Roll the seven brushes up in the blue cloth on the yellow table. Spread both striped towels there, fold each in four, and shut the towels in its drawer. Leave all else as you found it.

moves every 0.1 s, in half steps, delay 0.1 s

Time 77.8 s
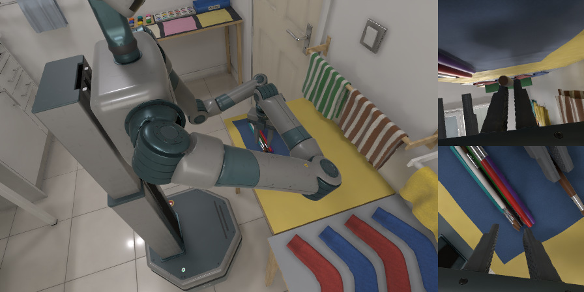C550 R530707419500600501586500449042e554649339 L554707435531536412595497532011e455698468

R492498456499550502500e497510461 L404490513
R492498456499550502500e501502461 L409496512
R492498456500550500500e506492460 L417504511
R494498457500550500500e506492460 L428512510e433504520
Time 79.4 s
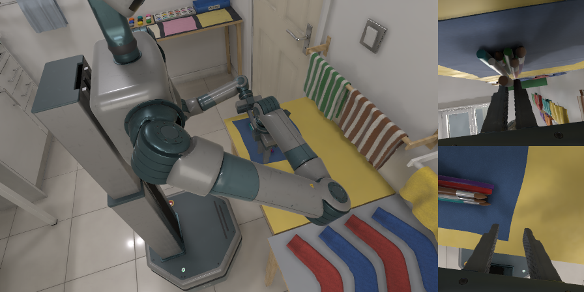C550 R528706401500600500528500404042e555650321 L530711439527536411596500528011e432700474

hold
hold
L500500500
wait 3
L499500498
L499502498500500500507
hold
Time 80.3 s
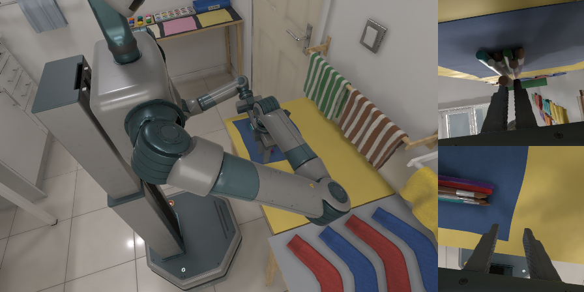C550 R528706401500600500528500404042e555650321 L530711439527536411596500528011e432700474

hold
hold
hold
hold
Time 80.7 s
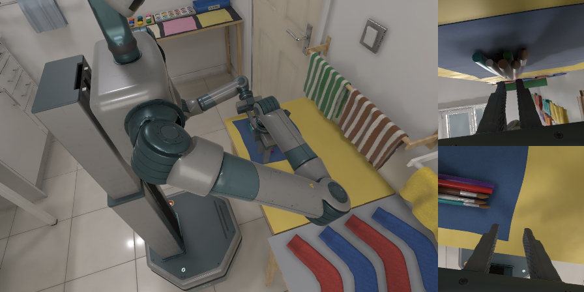C550 R528706401500600500528500404042e555650321 L530711439527536411596500528018e432700474

hold
hold
hold
L498490501
L496482505
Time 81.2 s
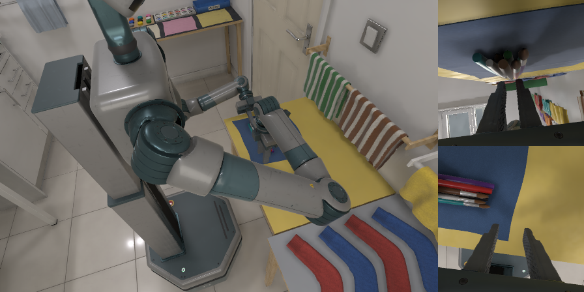C550 R528706401500600500528500404042e555650321 L530711439527536411596500528018e432700474

L495476509505506497500
L492476512510512495500
L492476514517522491500e529480550
L491478516523528486500e533468577
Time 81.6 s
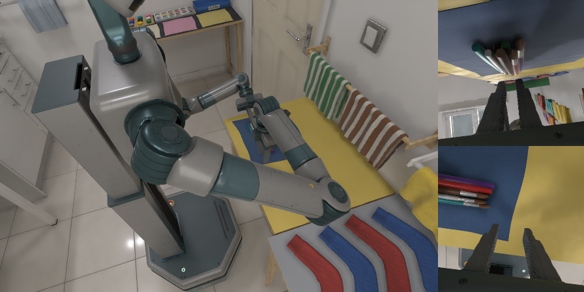C550 R528706401500600500528500404042e555650321 L529708440523540411597497524018e434698478

L488482519528534483500e539462585
L487484521530536482505e540456589
L485486523532538483500e541452585
L485488523532538483504e537444591
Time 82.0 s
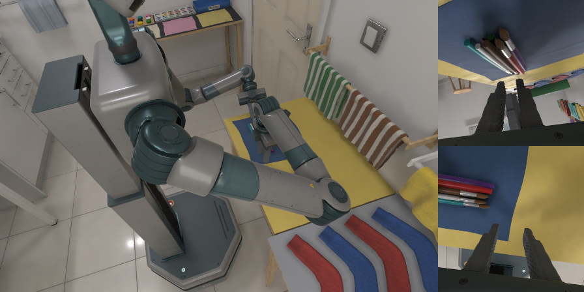C550 R528706401500600500528500404042e555650321 L528706443512550414599487507023e438694488

L485492523532538483500e539442587
L484494524530538482504e537436586
L482494524530538482500e537442572
L482494524530536482505e535444565
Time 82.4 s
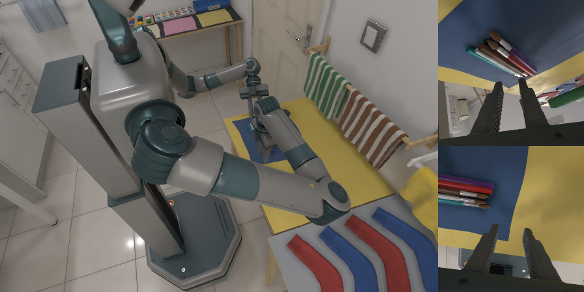C550 R528706401500600500528500404042e555650321 L526704447500565424596478480027e444683504

L483496522532536483500e535446557
L485498523532536483504e537440559
L484498524532538483500e535444550
L484498524532538485504e534452540
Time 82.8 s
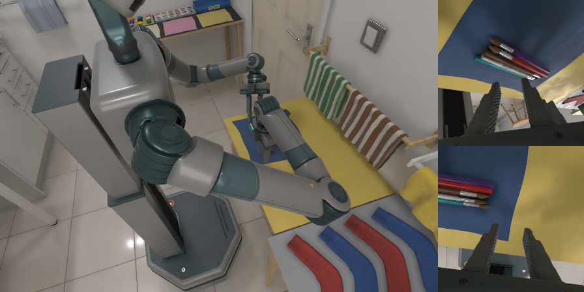C550 R528706401500600500528500404042e555650321 L523704450493576436589475461036e448677511

L482498524530538484500e534448540
L483498522532538485500e531450536
L483498522532536483500e529448536
L485498523532536483500e528444538
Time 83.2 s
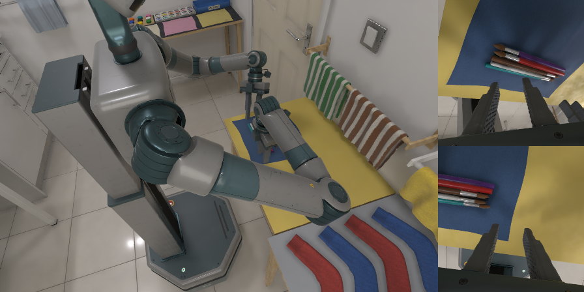C550 R528706401500600500528500404042e555650321 L521704454489587452576476440040e452669518

L485498523530536482500e526452531
L484498524530538482505e526458525
L483498522530538482500e526456525
L484498524532538483500e525456522
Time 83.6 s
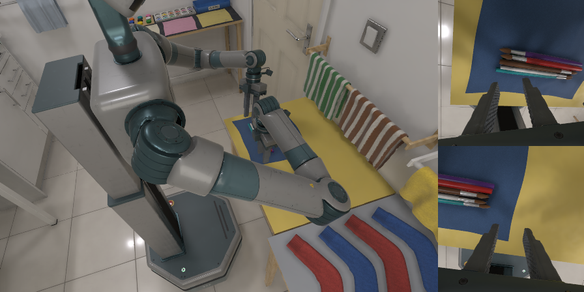C550 R528706401500600500528500404042e555650321 L519704458490595469560481422040e456661523

L484496524532538483500e524462518
L485496523532538483505e524460518
L483494522532536485505e524458518
L485494521530534484497e521464515
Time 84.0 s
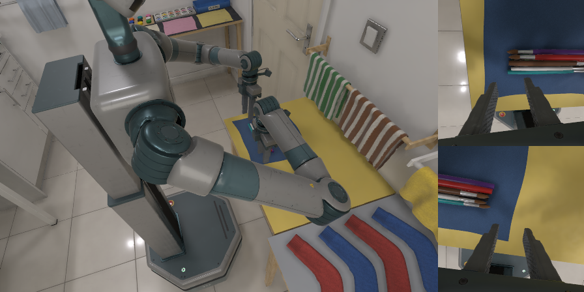C550 R528706401500600500528500404042e555650321 L516704462495599488541491409045e459655527

L489494516522526488500
hold
hold
hold
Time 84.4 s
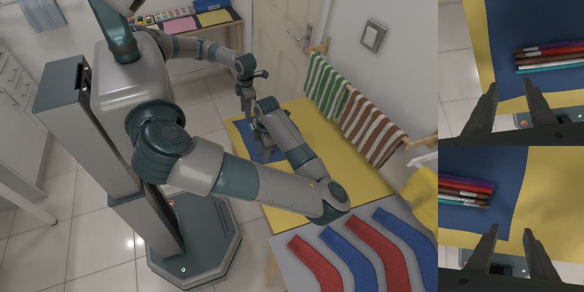C550 R528706401500600500528500404042e555650321 L515704464500600500529500404042e462650529

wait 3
R499500498
Re499494498 L499500498e499496498
Re497490497 Le497492497
R498500499e493486496 Le493486496
Re491482495 Le491480495
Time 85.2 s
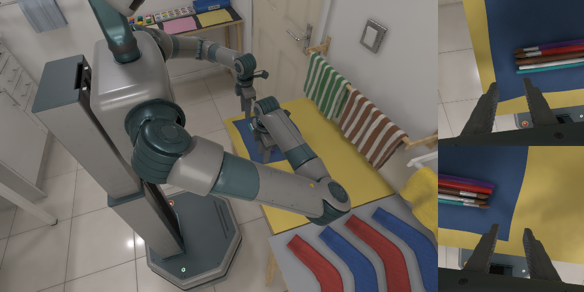C550 R528706401500600500529500404042e554649321 L515704464500600500528500404042e462649528

Re487478494 Le489474495
Re486474492 Le487470494
Re484470491 Le486468492
Re484468491 Le486466492
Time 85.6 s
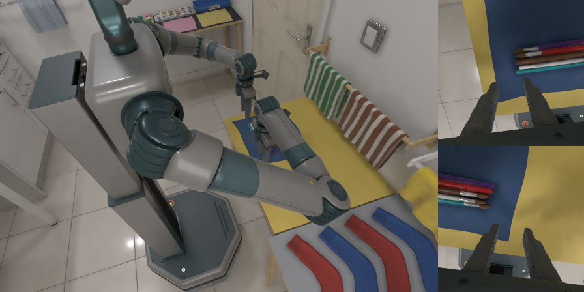C550 R528706401500600500528500404042e553646320 L515704464500600500528500404042e460646528

Re483468493 Le486466492
Re485468493 Le488466492
R499498498e487470494 Le490468493
Re489474497 Le492472493
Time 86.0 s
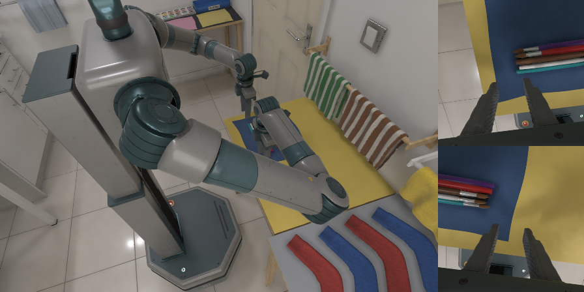C550 R528706401500600500528500404042e550641319 L515704464500600500528500404042e458640526

Re490478497 L498496499e493476494
R499496498 Le495482494
hold
hold
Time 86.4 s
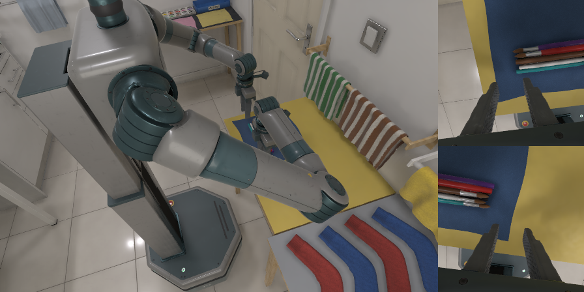C550 R528706401500600500528500404042e549637319 L515704464500600500528500404042e457636525

R498498499 L499498498
hold
hold
R491506503 L489508497
R481516509 L478518496
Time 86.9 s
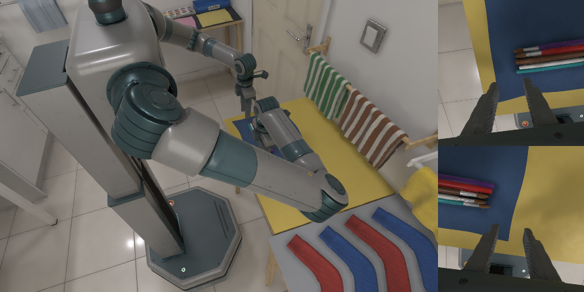C550 R528706401500600500528500404042e548637318 L515704464500600500528500404042e456636525

R468526515 L462532495
R458532521 L452542494
R456538522 L445550494
R458544521 L450552493
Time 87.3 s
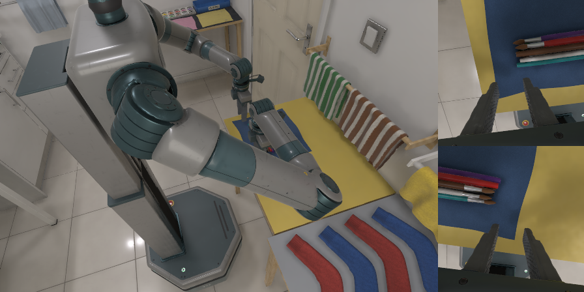C550 R524710403500600500528500404042e547640321 L509709464500600500528501404042e453637525

R468544515 L460552494
R478540510 L472546496
R488528505 L484532497
R494516500
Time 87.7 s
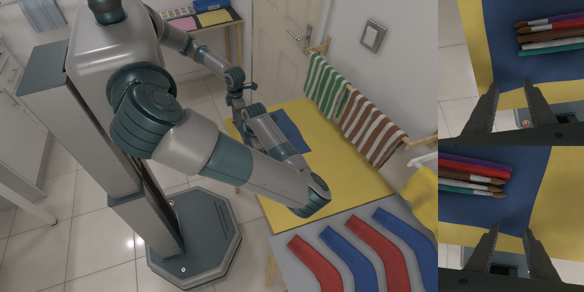C550 R519717406500600500528500404042e543645325 L504717463500600500528500404042e447640525

hold
L499500498
hold
hold
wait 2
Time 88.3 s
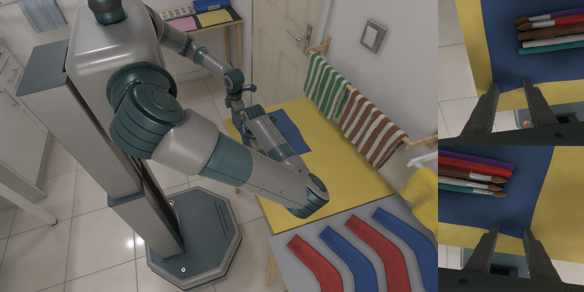C550 R518719406500600500528500404042e542646325 L503719463500600500528500404042e446641525

hold
R499500498 L498502499
R499502498 L498504499
R499504498 L498506499
R501506498 L499506498
R501506498 L499508498
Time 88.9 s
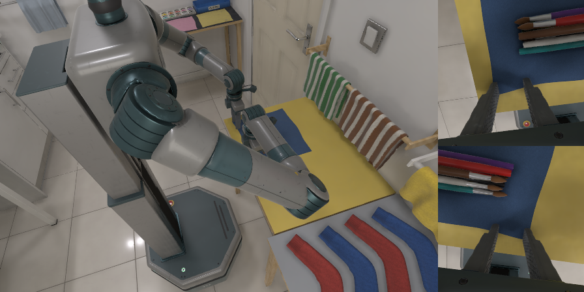C550 R518719406500600500528500404042e542646325 L503720463500600500528500404042e446641524

R501506498 L499508498
R499506498 L499510498
R499506498
L499508498
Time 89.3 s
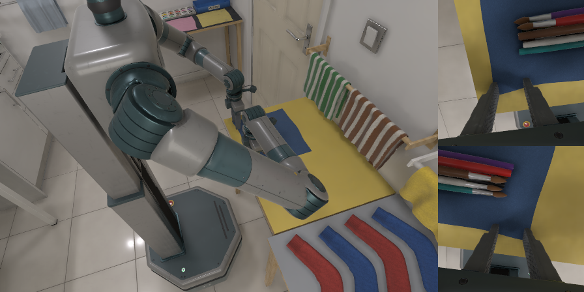C550 R518720406500600500528500404042e541646325 L503720463500600500528500404042e446641524

R498504499499500502494 L499506498499500502494
R498504501 L499506496
R497504503500500500494 L499504496502500501494
R497502503 L500504494
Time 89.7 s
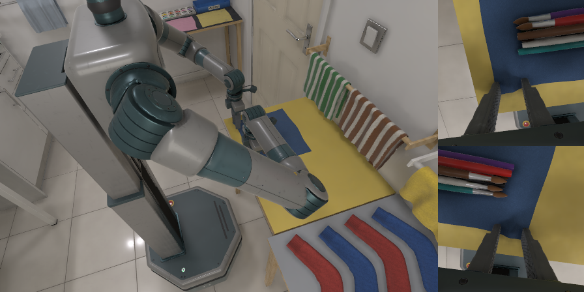C550 R518720406500600500529500404031e541646325 L503720462500600500528500404031e446641524

R496502505500500500495 L500506494500500500495
R496502505 L500504492
R496502505500500500494 L500504492500500500494
R496502507 L501504490
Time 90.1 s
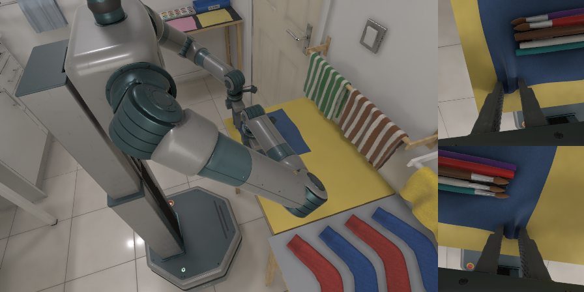C550 R518720407500600500528500404020e541646326 L503720462500600500528500404020e446642524

R496504505500500500495 L500506492502500501495
R496502507 L499506489
R496502507500500500495 L498504491500500500495
R496504507 L499504489
